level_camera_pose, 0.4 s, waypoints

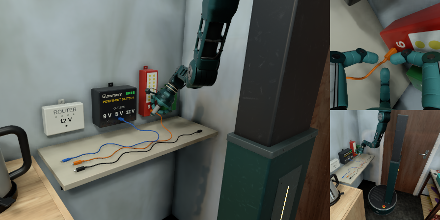R -33 345 1111, -41 78 47, 40 -31 86, 25, tips 0 -22 137, 17 10 136, -18 11 136. Base. Camera 433, 1 29 96, 100 -5 0
R492586528459578547540469586025t500500500i500500500m500500500 B500500500

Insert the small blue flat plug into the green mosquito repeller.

R492585527459578547540469586027t500501500i503502501m499500500
